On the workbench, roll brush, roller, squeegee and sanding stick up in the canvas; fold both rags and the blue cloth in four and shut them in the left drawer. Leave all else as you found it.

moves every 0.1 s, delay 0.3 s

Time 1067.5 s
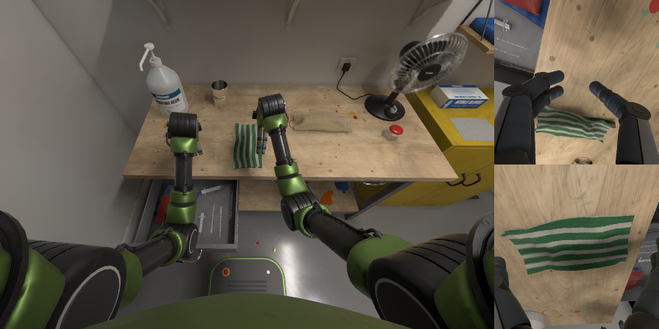C558 R516663389490599500500500400126t500401631i512598632m488598632e543642295 L449658370498600509471491595035t500526645i512475647m488475647e450653276 E500558

Rt500503502i500496502m500496502
hold
Rt500505500i500495500m500495500 Lt500502500i500498500m500498500
Rt500512500i500488500m500488500 L504500500500500499500
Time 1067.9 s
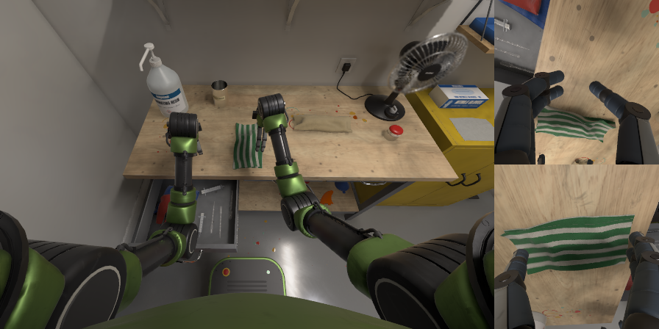C558 R516663389490599500500500400126t500423645i512576646m488576646e543642295 L449658370498600509471491595035t500526645i512475647m488475647e450653276 E500558

R500500500i500489500 L508500503499501499500i500498500
R500500501500499501500t500510499i500489499m500490499 L513500506499502498500
R500501501499498501500t500510499i500489499m500490499 L516500508499503498500
R500501501499498501500t500511500i500489500m500489500 L518500509499504497500
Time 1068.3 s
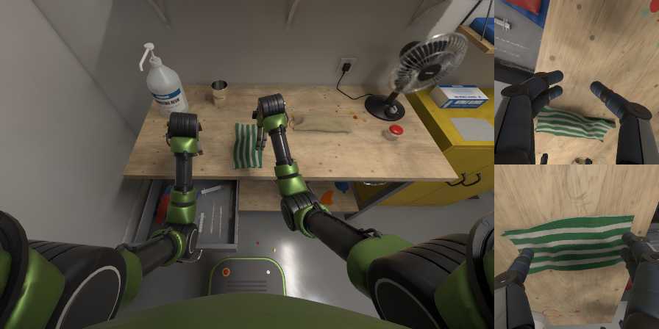C558 R516663389490599500500500400115t500433646i512566647m488565647e543642295 L450658370498600509471491595038t500528645i512474647m488473647e450653276 E500558

R500501501499498501500t500512500i500488500m500488500 L519500509499504497500
R499502501t500512500i500487500m500488500 L519501509499504497500
R499502501499499501500t500512500i500488500m500488500 L519502508499504497500
R499503500t500512500i500488500m500488500 L519502508499504497500
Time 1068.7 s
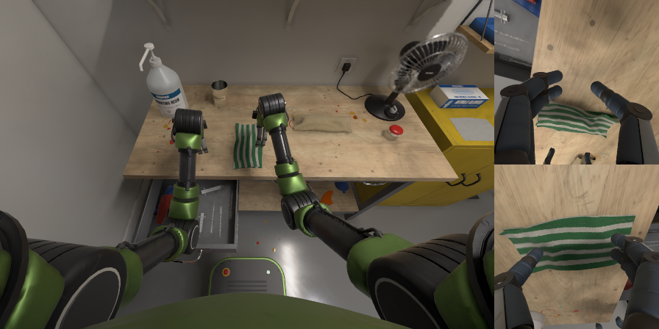C558 R516664390489599499502499400089t500446645i512552647m488553647e543642296 L456659373501600507475493597038t500528645i512473647m488473647e451651279 E500558

R499503501t500512500i500488500m500488500 L519502508499504496500
R498504501t500512500i500488500m500488500 L519503509499504496500
R498504501t500504500i500497500m500497500 L519503509499504497500
R498505500t500515497i500489498m500489498 L519503509499504497500
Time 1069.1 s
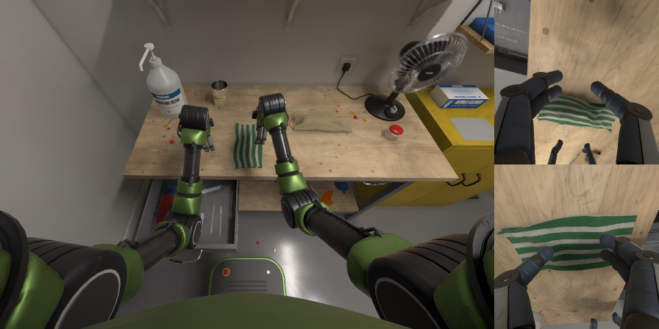C558 R515665391488599497504498400060t500460646i512537647m488538647e543641297 L462660376505600505479496598038t500528645i512473647m488473647e453650282 E500558

R498505500t500503500i500498500m500498500 L519503508499504497500
R498506500t500514496i500488498m500488498 L519503508499504497500
R498506500t500497501i500501501m500500501 L519503508499504497500
R499506500 L519504508499504498500
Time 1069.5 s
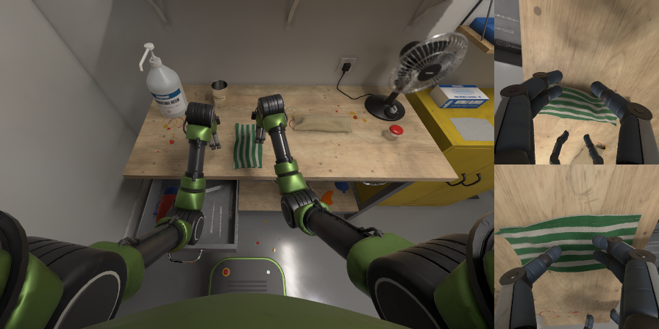C558 R514667391488599497504498400036t500474644i512527646m488528646e543641297 L469661380509600503484498599038t500528645i512473647m488473647e454648285 E500558

R499505499 L520504508
R500504499 L519503508500503500500
R500504499 L519504507500503500500
R500504499 L519504507500503500500
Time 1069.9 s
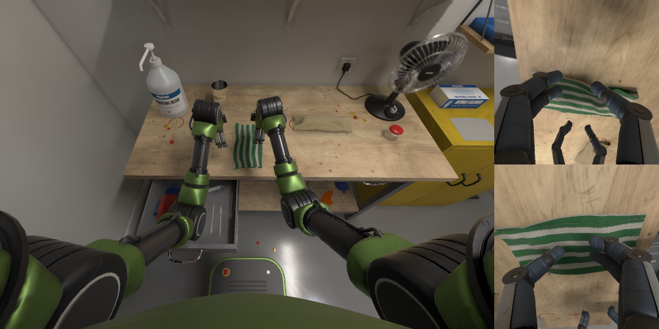C558 R514669392488599497504498400035t500473645i512526646m488526647e543641296 L476662383512599501489500599038t500528645i512473647m488473647e456647288 E500558

R500504499 L519505507
R500504499 L519505507499502500500
R500505499 L519506507499503500500
R500506499 L518508507499504499500
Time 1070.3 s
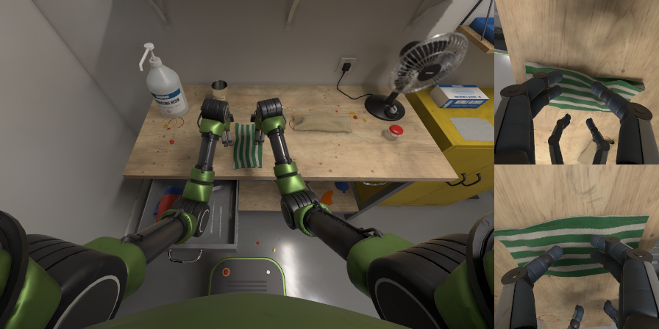C558 R514671392488599497504498400037t500472645i512527647m488526647e543641296 L482664386512599500492501600038t500528645i512473647m488473647e458645291 E500558

R500506499 L516511506500504499500
R500507499 L511515503500503500500
R500507498 L506517501500502500500
R500506498 L502517500
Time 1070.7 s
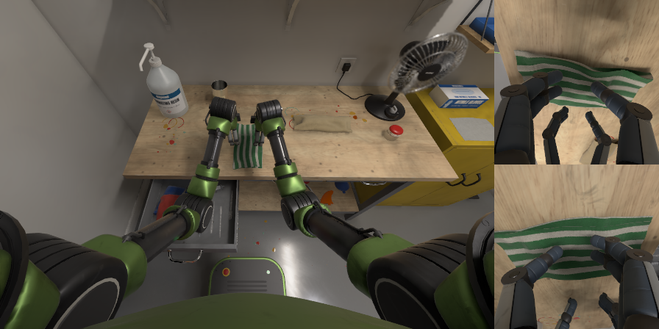C558 R514673392488599497504498400037t500472645i512527647m488526647e543642296 L489667389512599498496502600038t500528645i512473647m488473647e461643294 E500558

R500504499 L500516499
R500502499 L499513499
R500502499 L499509499
L500505499
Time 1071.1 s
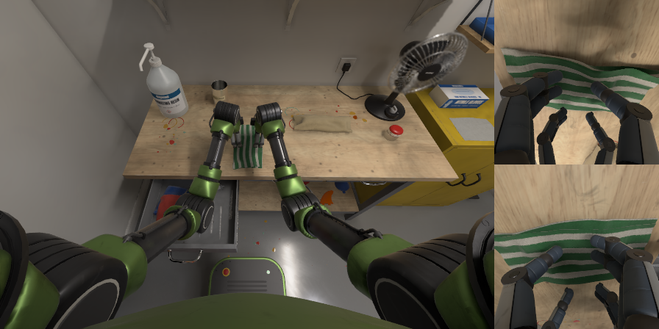C558 R514676392488599497504498400037t500472645i512527647m488526647e543642295 L491673389512599498498502600038t500528645i512473647m488473647e462643294 E500558

hold
hold
hold
R500502499 L500502499
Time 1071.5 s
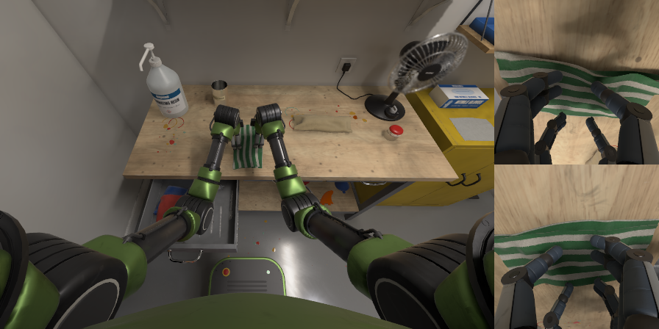C558 R514676392488599497504498400037t500472645i512527647m488526647e543642295 L491676389512599498498502600038t500528645i512473647m488473647e461643293 E500558

R500505499 L500505499
R500507499 L500507499
R500507499 L500507499
R500508499 L500508499
R500508499 L500508499
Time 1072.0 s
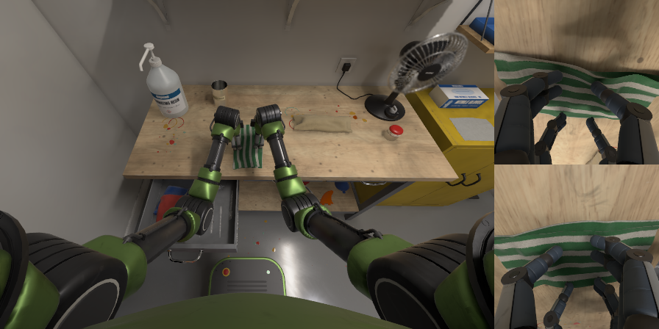C558 R514678392488599497504498400037t500472645i512527647m488526647e543643294 L491677389512599498498502600038t500528645i512473647m488473647e461644292 E500558

R500507499 L500506499
R500505499 L500505499
R500503499 L500504499
R500503499 L500503499
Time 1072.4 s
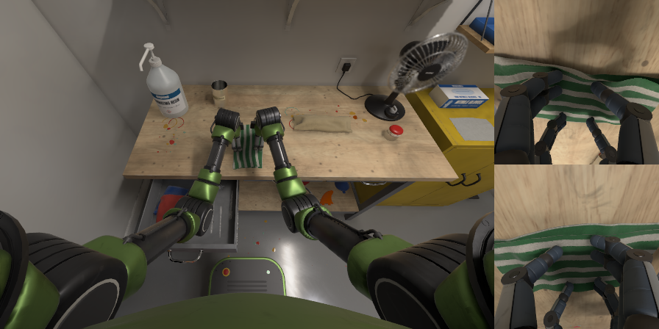C558 R514681392488599497504498400037t500472645i512527647m488526647e544643294 L491680390512599498498502600038t500528645i512473647m488473647e461644292 E500558

L499502499
hold
Li500499500
Lt500501501
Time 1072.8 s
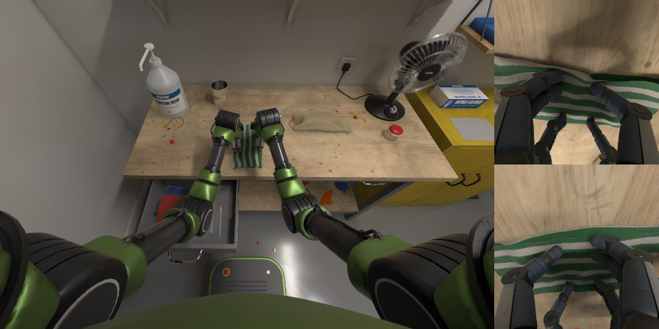C558 R514682392488599497504498400037t500472645i512527646m488526647e544643294 L491682390512599498498502600038t500528645i512473647m488473647e461644292 E500558

Ri500501500
Li500499500
hold
Rt500504501i500497501m500496500 Lt500496500i500503500m500504500
Ri500496501m500495500 Lt500494500i500504501m500505500
Rt500505500m500495500 Lm500505500
Rt500506500i500495500m500495500 Lt500494500i500505500m500505500
Rt500506500i500494500m500495500 L500502499t500494500i500505500m500505500
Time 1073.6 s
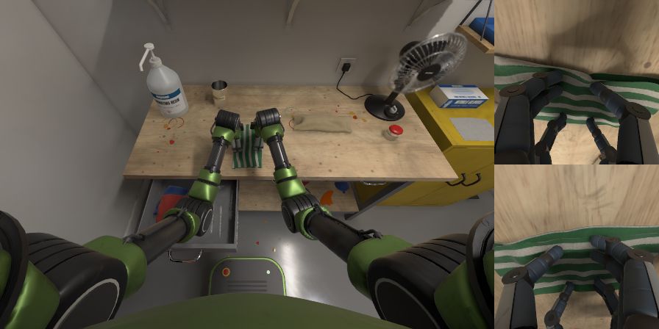C558 R513682392488599498504498400035t500473646i512526646m488525647e544643294 L491682390512599498498502600035t500527646i512474646m488474647e461644292 E500558

Rt500506500m500495500 Lt500494500i500505500m500505500
Rt500506500i500495500m500495500 Lt500494500i500505500m500505500
Rt500506500i500495500m500495500 Lt500494500i500505500m500505500
Rt500506500i500495500m500495500 Lt500494500i500505500m500505500
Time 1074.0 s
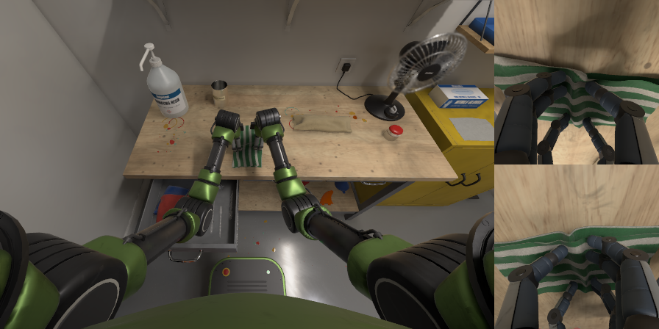C558 R514682392488599498504498400023t500480646i512521647m488519647e544643294 L491682390512599498498502600023t500520646i512478647m488480647e461644292 E500558

Rt500506500i500495500m500494500 Lt500494500i500505500m500505500
Rt500506500i500495500m500494500 Lt500494499i500505500m500505500
Rt500506499i500495500m500493499 Lt500493499i500505500m500506500
Rt500507499i500495500m500493499 Lt500494499i500505500m500506499
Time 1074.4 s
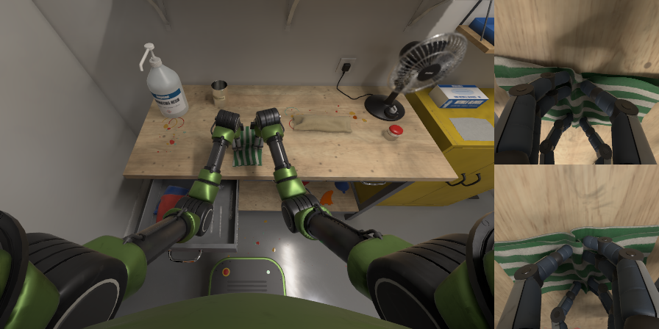C558 R513682392488599498504498400011t500486646i512517646m488514647e544643294 L491682390512599498498502600012t500513646i512483646m488486647e461644292 E500558

Rt500506499i500495500m500493499 Lt500495500i500505500m500506500
Rt500501499i500495500 Lt500494500i500505500m500506500
Ri500494500m500493499 Lt500499499i500501499m500507499
Rt500503499i500499500m500497499 Lt500497498i500502499m500504498
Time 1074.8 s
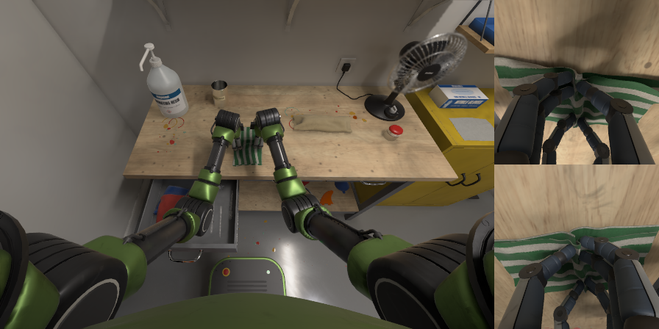C558 R513682392488599498504498400003t500491646i512513647m488509647e544643294 L491682390512599498498502600003t500508646i512486647m488491647e461644292 E500558

Rt500516493i500491496m500489495 Lt500484492i500512496m500513494
Rt500527485i500482491m500481489 Lt500473484i500521491m500521488
Rt500534477i500475486m500474484 Lt500466477i500528487m500529484
Rt500532478i500477487
Rt500530480i500478488m500475486 Li500526487
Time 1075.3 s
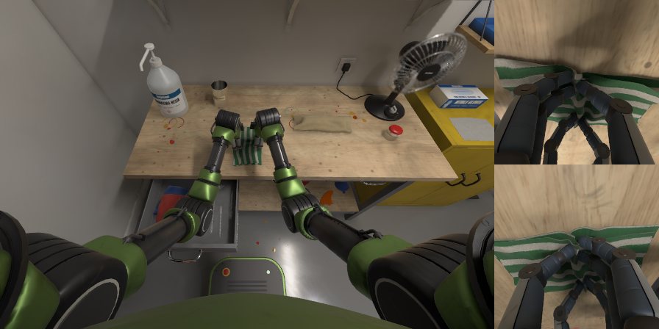C558 R513681392488599498504498400000t500491646i512510647m488506647e544643295 L491682390512599498498502600001t500507646i512486647m488492648e461644292 E500558

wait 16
R501501499 L499500499
R501498499 L499498499
R501495499 L499494499
R501491499 L498491499
R501487498 L499486499
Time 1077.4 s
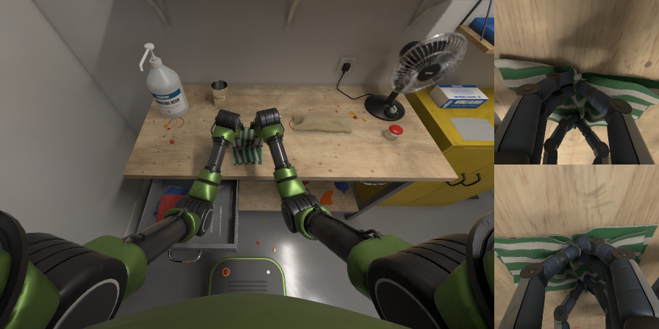C558 R513682392487599498504498400000t500494644i512508645m488505646e544643294 L492681390513599498498502600000t500506645i512489646m488492648e461644292 E500558

R501483498 L499484498i500524487
R501480498 L500480498
R501479499 L500479499
R500485500 L500485499
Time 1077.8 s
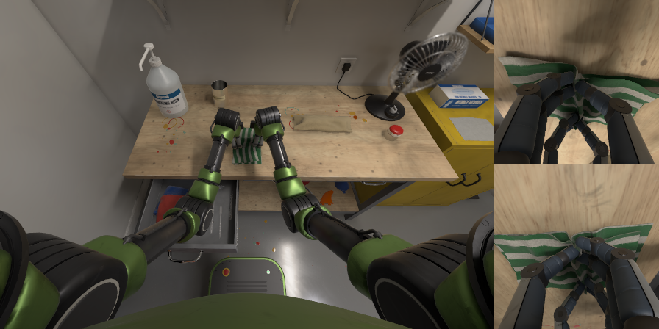C558 R513679392488599497504498400000t500495644i512507645m488505646e544643294 L491679389512599498498502600000t500506645i512490646m488492648e461644292 E500558

R500492500
R500497499 L499498499
hold
hold
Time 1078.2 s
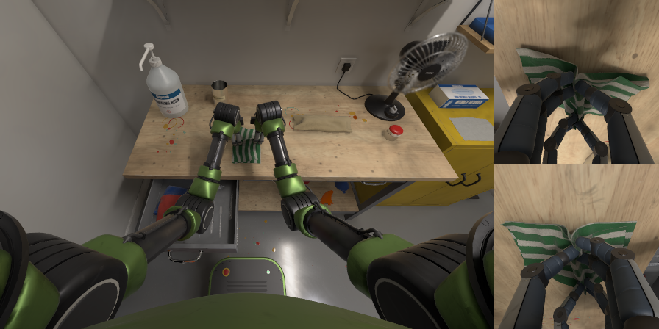C558 R513673392488599497504498400000t500495644i512507645m488505646e543642295 L491673390512599498498502600000t500506645i512490646m488492648e462643294 E500558

R500493499 L500493498
R500486498 L499486498501501500500
R500477498501501500500 L499477498
R500472496501502500500 L499472498501502500500
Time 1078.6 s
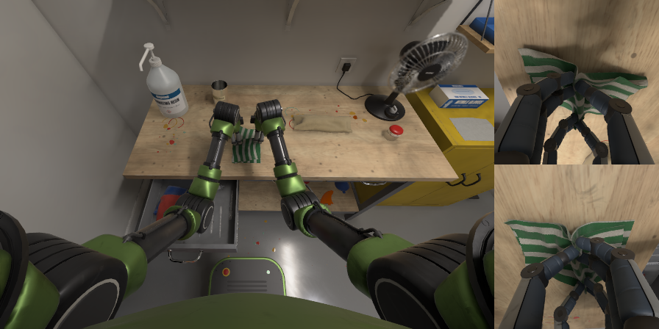C558 R513672392488599497504498400000t500495644i512507645m488505646e543642295 L491672389512599498498502600000t500506645i512490646m488492648e462643294 E500558

R499468496501502500500 L499468497501502500500
R499467495501502500500 L498467496501502500500
R499467494502502500500 L498467495501502500500
R499467492502502500500 L498467495502502501500
